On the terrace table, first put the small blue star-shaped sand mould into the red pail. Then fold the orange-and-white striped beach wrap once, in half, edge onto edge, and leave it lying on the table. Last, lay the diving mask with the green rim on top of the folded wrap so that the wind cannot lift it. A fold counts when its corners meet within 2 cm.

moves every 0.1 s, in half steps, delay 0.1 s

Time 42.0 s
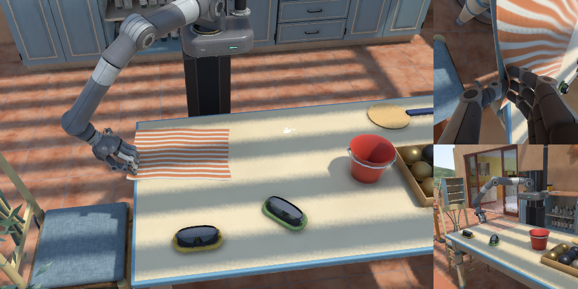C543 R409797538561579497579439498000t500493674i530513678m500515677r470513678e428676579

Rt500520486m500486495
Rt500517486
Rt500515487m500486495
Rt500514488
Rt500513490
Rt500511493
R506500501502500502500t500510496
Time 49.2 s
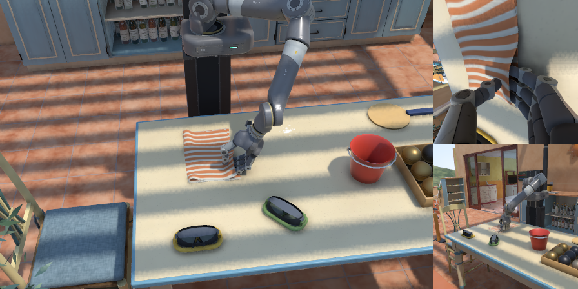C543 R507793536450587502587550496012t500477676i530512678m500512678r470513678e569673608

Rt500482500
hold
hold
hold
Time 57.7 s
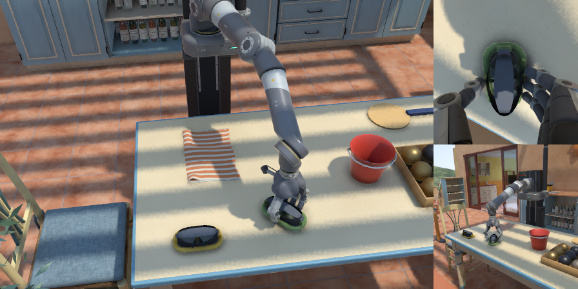C543 R551790477502600498568500574079t500445676i530546678m500547678r470549678e529689570

R481448522500504500500
R472452533500510500500e523410525
R460454548500516500500
R450454560502518500500
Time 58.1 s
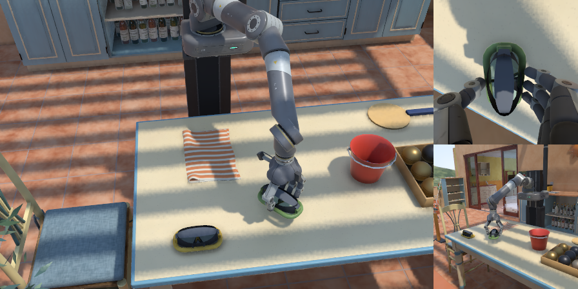C543 R546779483502600498572500569079t500445676i530546678m500547678r470549678e535672574

R441454569502520502500
R437460575502524502500
R434468579502524500500
R432482580502524500500
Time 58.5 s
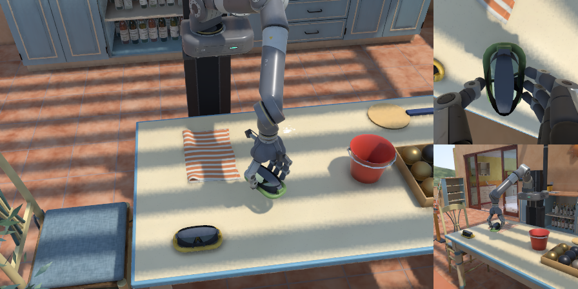C543 R534770499502600497582500557079t500445676i530546678m500547678r470549678e539651583

R430492582502524502500
R430500582502522502500
R432506580502522500500
R432508580502524500500
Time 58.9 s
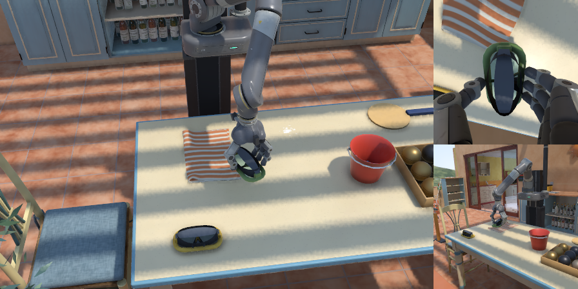C543 R519769517501600497591500541079t500445676i530546678m500547678r470549678e539638592

R432508580502524500500
R432508582502522500500
R432508582502522502500
R436512577502522502500
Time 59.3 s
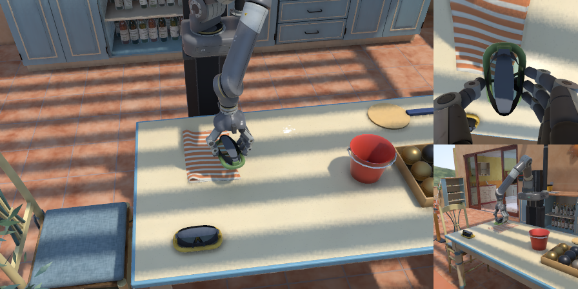C543 R503771536501600497597499524079t500445676i530546678m500547678r470549678e535630595

R441518571502520500500
R451530556502514500500
R463542542
R474548531
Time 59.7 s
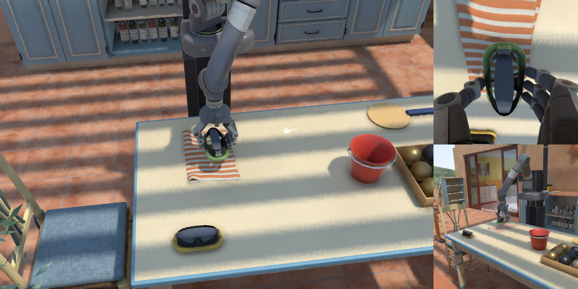C543 R492776550501600498599500512079t500445676i530546678m500547678r470549678e530626594

R481552524
R486546516
R493534509
R498526504
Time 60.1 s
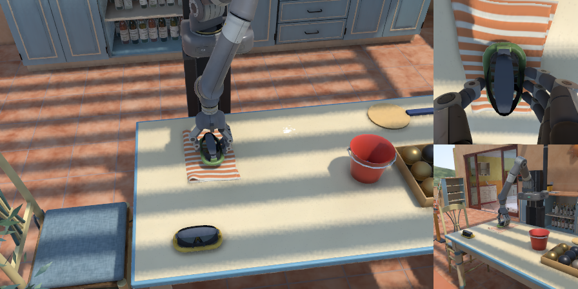C543 R488787555500600498599500512079t500445676i530546678m500547678r470549678e526632587

R500524502
R500516500
hold
hold
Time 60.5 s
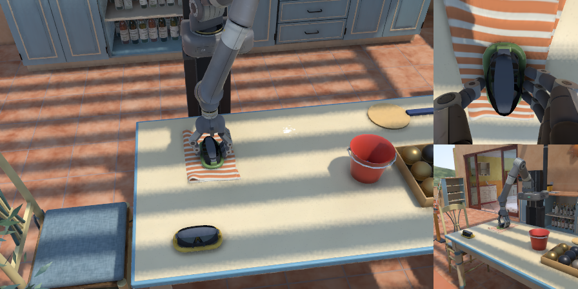C543 R488792555500600498599500512079t500445676i530546678m500547678r470549678e525635584

hold
R500500500t500527496i500484498m500484498r500485499
Rt500512499i500493499m500493499r500493499
Rt500499500i500501500m500501500r500501500
Rt500498500i500502500m500502500r500502500
Rt500498500i500503500m500503500r500503500
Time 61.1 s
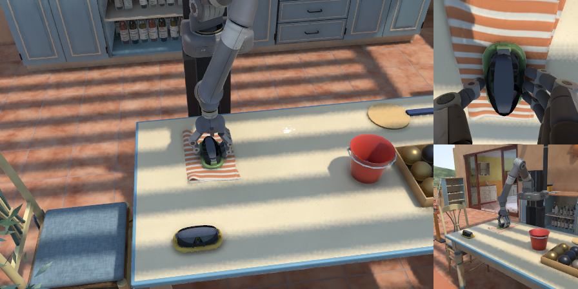C543 R488792555501600498599500512083t500443676i530548678m500549678r470550678e525635584

Rt500497500i500504500m500504500r500504500
Rt500491500i500513500m500511500r500510500
Rt500488500i500514500m500513500r500512500
Rt500493500r500509500
Rt500498500
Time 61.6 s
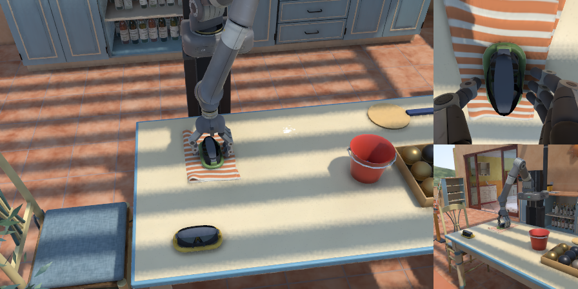C543 R488792555500600498599500512103t500434676i530560678m500560678r470561678e525635584

Ri500502500
hold
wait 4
R498480500
R500460500
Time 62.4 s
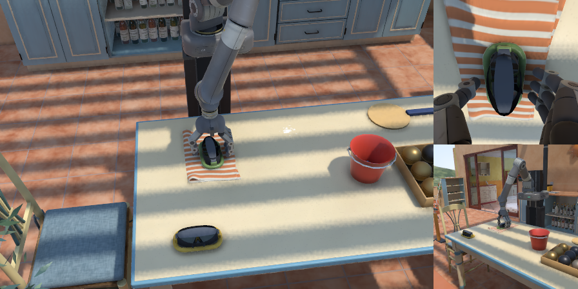C543 R488791555500600498599500512106t500434676i530563678m500563678r470563678e525635584

R500448500
R500444500
R504442498
R506440499500500500500
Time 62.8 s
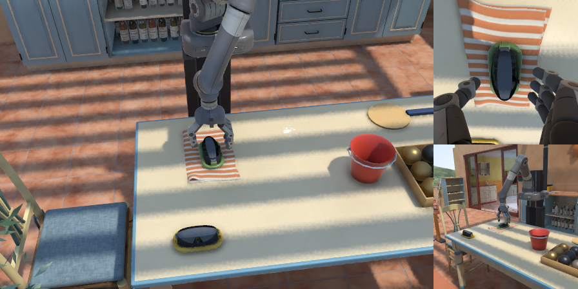C543 R488779555501600498599500512106t500434676i530563678m500563678r470563678e526627590

R511432495
R513422492
R517414490
R521412491
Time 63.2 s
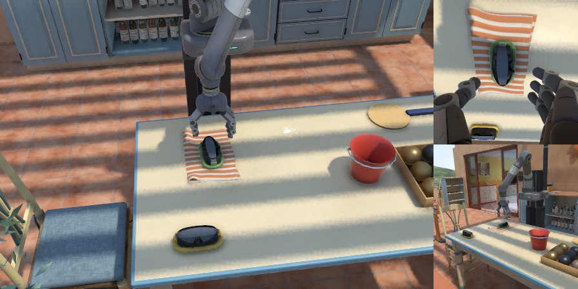C543 R490763554501600498599500512106t500434676i530563678m500563678r470563678e528618602

R522416489
R520424488
R515442492
R511460495
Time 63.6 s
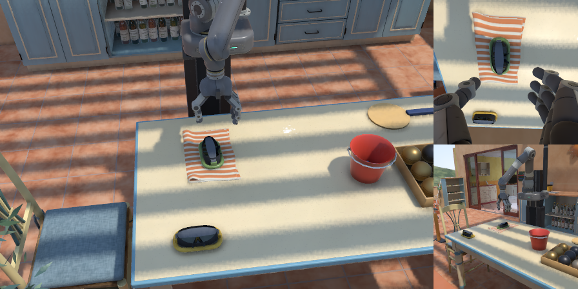C543 R495745551501600498599500512106t500434676i530563678m500563678r470563678e528609616

R505480495
R502494496
hold
hold
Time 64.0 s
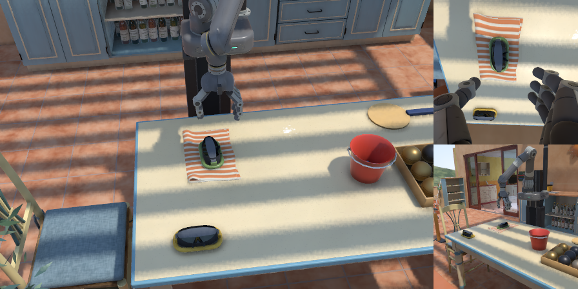C543 R496742551500600498599500512106t500434676i530563678m500563678r470563678e528608619

hold
hold
hold
hold
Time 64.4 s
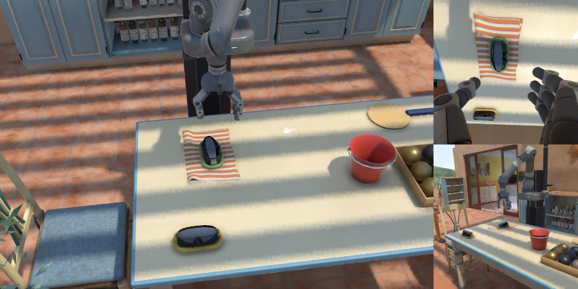C543 R496742551500600498599500512106t500434676i530563678m500563678r470563678e528608619

hold
hold
hold
hold
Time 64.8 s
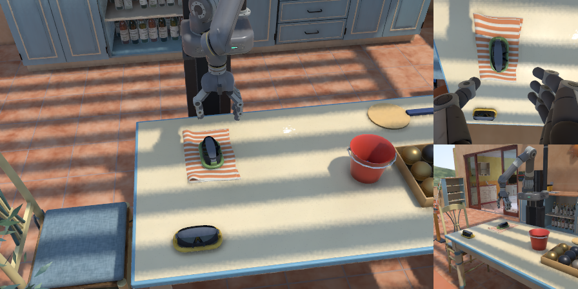C543 R496742551500600498599500512106t500434676i530563678m500563678r470563678e528608619

done
